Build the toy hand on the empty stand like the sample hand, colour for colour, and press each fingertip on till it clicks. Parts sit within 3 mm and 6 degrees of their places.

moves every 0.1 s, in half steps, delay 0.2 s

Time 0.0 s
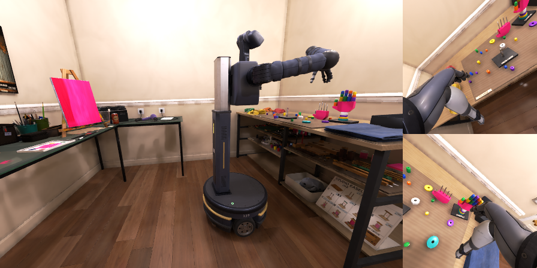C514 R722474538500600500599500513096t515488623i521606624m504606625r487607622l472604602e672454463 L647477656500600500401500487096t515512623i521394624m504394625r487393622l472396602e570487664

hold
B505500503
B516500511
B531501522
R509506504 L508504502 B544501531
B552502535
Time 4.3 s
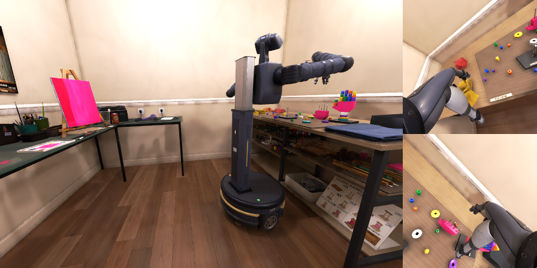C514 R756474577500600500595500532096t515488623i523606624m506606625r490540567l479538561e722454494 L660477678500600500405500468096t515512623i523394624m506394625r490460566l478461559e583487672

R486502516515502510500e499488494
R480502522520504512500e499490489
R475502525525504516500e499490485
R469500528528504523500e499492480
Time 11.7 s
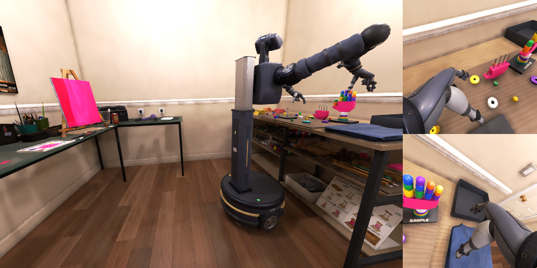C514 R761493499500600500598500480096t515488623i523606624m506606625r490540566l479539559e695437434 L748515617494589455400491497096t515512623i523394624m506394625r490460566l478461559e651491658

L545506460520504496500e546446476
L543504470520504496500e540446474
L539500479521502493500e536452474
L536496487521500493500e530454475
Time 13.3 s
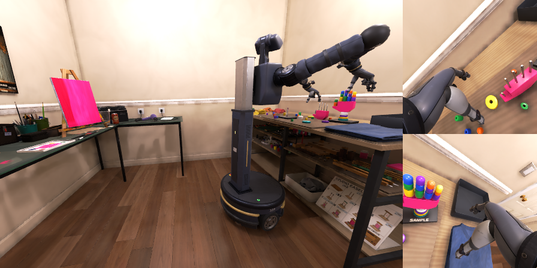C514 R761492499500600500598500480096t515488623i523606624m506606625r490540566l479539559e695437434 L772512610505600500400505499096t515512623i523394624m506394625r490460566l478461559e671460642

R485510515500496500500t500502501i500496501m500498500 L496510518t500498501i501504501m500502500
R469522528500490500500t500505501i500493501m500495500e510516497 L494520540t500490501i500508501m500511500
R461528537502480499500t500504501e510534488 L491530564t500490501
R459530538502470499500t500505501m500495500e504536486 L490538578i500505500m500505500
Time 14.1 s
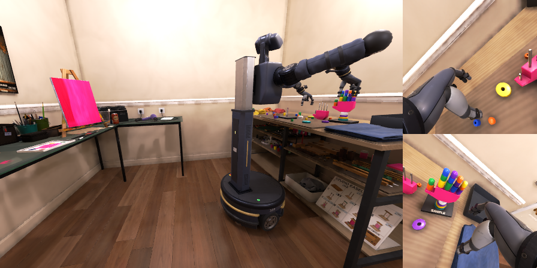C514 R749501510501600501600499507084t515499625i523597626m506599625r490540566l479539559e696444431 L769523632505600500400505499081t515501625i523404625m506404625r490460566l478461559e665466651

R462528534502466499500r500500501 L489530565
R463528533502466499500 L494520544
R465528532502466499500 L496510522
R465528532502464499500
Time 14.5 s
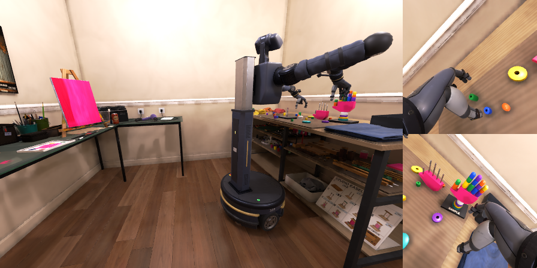C514 R740507518502600501594498533087t515496624i524599626m506598625r490540566l478539560e696447430 L767529647505600500400505499082t515501624i523405625m506404625r490460566l478461559e661471654

R465530532500464500500 L500500500
R464530530500466500500
R463530533502466499500
R463530533502466499500e512504510
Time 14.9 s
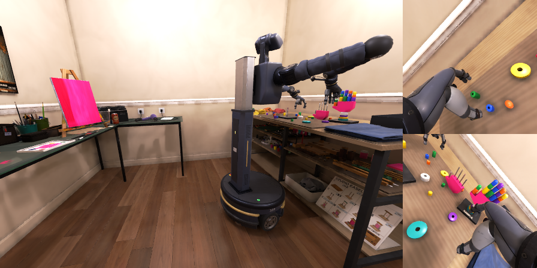C514 R732514525502600502582498558088t515496624i524599626m506598625r490540566l478539560e698449431 L767530648505600500400505499082t515501624i523405625m506404625r490460566l478461559e661472654

R465532532502466499500e514502513
R467532531502466499500e516514512
R467532531502466499500e516526514
R467532531502466499500
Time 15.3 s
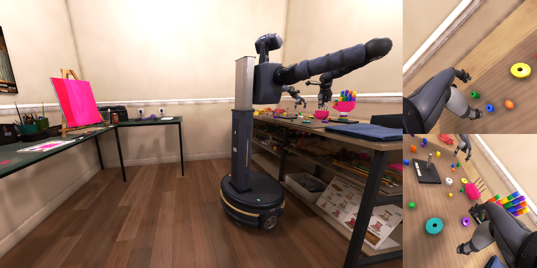C514 R724521532502600503564496577088t515496624i524599626m506598625r490540566l478539560e701451434 L767530648505600500400505499082t515501624i523405625m506404625r490460566l478461559e661472654

R468536529502466499500
R469540528502466499500 L500498500
R471546527502466499500
R476552522502470499500
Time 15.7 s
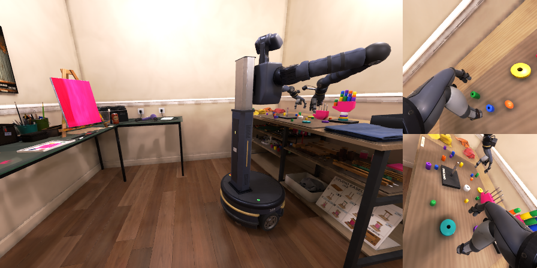C514 R717529539502600505541495591088t515496624i524599626m506598625r490540566l478539560e705455438 L767530648505600500400505499082t515501624i523405625m506404625r490460566l478461559e661472654

R483552516500480500500
R491546509500490500500
R495530503
R498512501
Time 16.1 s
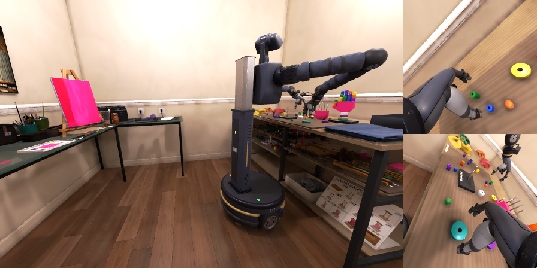C514 R713540542501600505525495597088t515496624i524599626m506598625r490540566l478539560e710460444 L767530648505600500400505499082t515501624i523405625m506404625r490460566l478461559e661472654

R500502500
hold
R500500500500498500500
hold
R500500500500500500500
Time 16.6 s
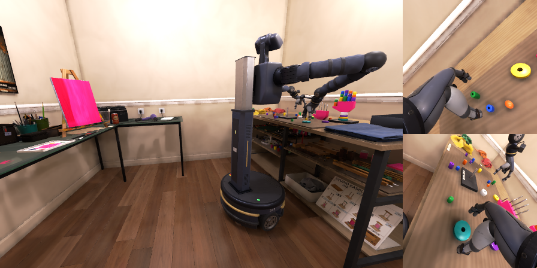C514 R713542543501600505525495597088t515496624i524599626m506598625r490540566l478539560e710461444 L767530648505600500400505499082t515501624i523405625m506404625r490460566l478461559e661472654

R499502498t500505500i500496500m500496500
R499518498t500513500i500489500m500488500
R499532498i500489500
R500532500t500512500i500489500m501488500
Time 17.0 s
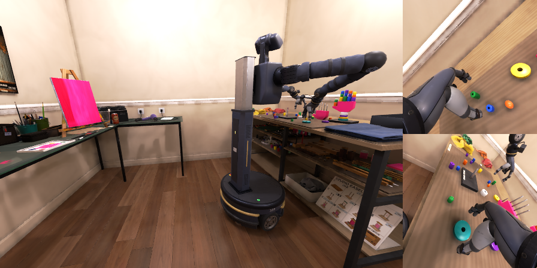C514 R713543542501600505525495597083t515498624i524596626m506596625r490540566l478539560e710462444 L767530648505600500400505499082t515501624i523405625m506404625r490460566l478461559e661472654

R502524499t500510500i500489500m501489500
R499514498t500505500i500496500m500495500
Rt500503500i500495500m500496500
Rt500504500i499499500l501500499
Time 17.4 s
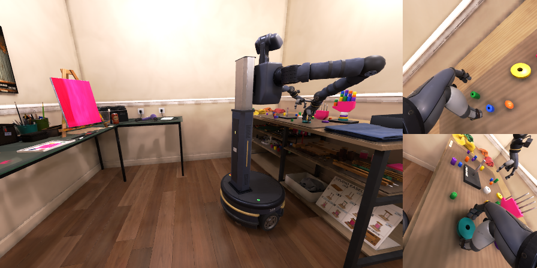C514 R713549542501600505525495597054t515512624i524581626m507581625r490540566l478539560e710466444 L767530648505600500400505499082t515501624i523405625m506404625r490460566l478461559e661472654

Rt501512499i499494499m500494499r500500497l501500497
R500500500t502520497i499491499m500490498
R500496500t502522497r500500497e501492502
R500476504500502500500t501523496i499489498m500488497r500500497l501501497e501480502
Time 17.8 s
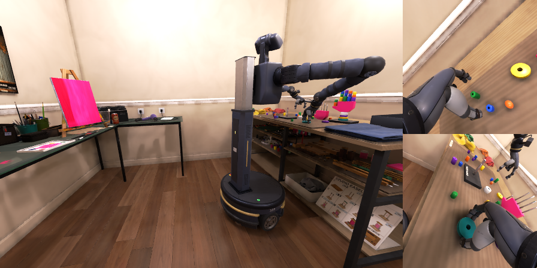C514 R713549542501600505525495597052t515513624i523580625m506580625r490540565l479539558e710466444 L767530648505600500400505499082t515501624i523405625m506404625r490460566l478461559e661472654

R501454511500506500500m499487497e500472500
R501436527500514500500r500500497e506476515
R500428547500524500500i499489499r500500497l500500498e518476534
R501432561500532500500
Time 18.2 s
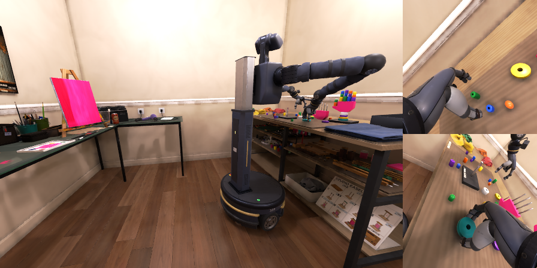C514 R713542544501600505528495596051t515514624i524579625m506580625r490540561l479540555e711462446 L767530648505600500400505499082t515501624i523405625m506404625r490460566l478461559e661472654

R503440569500534500500r500501497l500500498
R503446573500534500500
R501448574500534500500
R500452577500534500500t501522496r500501499l500501499e523468603
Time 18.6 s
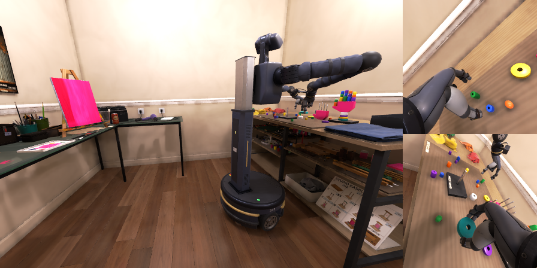C514 R714528558502600505550495586051t515514624i524579625m506580625r490541558l479540553e718458460 L767530648505600500400505499082t515501624i523405625m506404625r490460566l478461559e661472654

R501454579499534498500
R502458580499534498500
R502460580500534500500r499501499l500501499
R502464580500534500500
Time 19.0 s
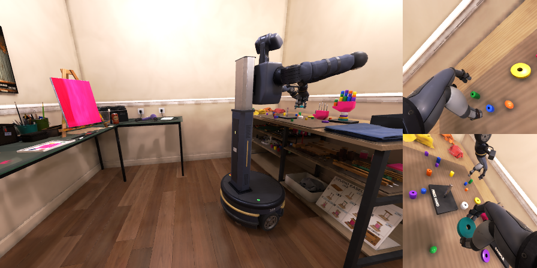C514 R714517575504600503571495570051t515514624i524579625m506580625r490542557l478541552e721451484 L767530648505600500400505499082t515501624i523405625m506404625r490460566l478461559e661472654

R501470583502534499500e485480608
R500478586502534499500e477486610
R501490588499532498500e471498611
R500510586499530498500e471530606
